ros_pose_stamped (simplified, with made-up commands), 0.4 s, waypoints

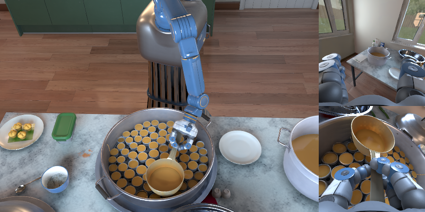R 281 -717 161, -15 -78 -60, -94 -7 33, 0, tips 0 -11 111, 18 6 110, -16 10 113. L 479 35 511, 73 -68 -7, -67 -73 15, 115, tips 0 72 116, 15 -71 117, -15 -71 117. Camera 552 -1486 1266, -28 63 -72, 93 36 -5
right_pose: {position: {x: 0.2806, y: -0.7173, z: 0.1612}, orientation: {x: 0.702, y: -0.556, z: 0.203, w: 0.396}}
right_gripper: {position: 0.0000}
right_thumb: {thumb_x: 0.0000, thumb_y: -0.0113, thumb_z: 0.1112}
right_index: {index_x: 0.0177, index_y: 0.0058, index_z: 0.1101}
right_middle: {middle_x: -0.0165, middle_y: 0.0102, middle_z: 0.1128}
left_pose: {position: {x: 0.4793, y: 0.0345, z: 0.5108}, orientation: {x: 0.698, y: -0.218, z: 0.613, w: 0.297}}
left_gripper: {position: 0.1146}
left_thumb: {thumb_x: 0.0000, thumb_y: 0.0720, thumb_z: 0.1156}
left_index: {index_x: 0.0152, index_y: -0.0707, index_z: 0.1173}
left_middle: {middle_x: -0.0152, middle_y: -0.0707, middle_z: 0.1173}

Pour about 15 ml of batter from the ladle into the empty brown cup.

right_pose: {position: {x: 0.2807, y: -0.7189, z: 0.1760}, orientation: {x: 0.697, y: -0.544, z: 0.203, w: 0.420}}
right_thumb: {thumb_x: 0.0000, thumb_y: -0.0005, thumb_z: 0.1028}
right_index: {index_x: 0.0148, index_y: 0.0017, index_z: 0.1082}
right_middle: {middle_x: -0.0146, middle_y: 0.0023, middle_z: 0.1077}
left_pose: {position: {x: 0.4794, y: 0.0354, z: 0.5110}, orientation: {x: 0.698, y: -0.218, z: 0.614, w: 0.298}}
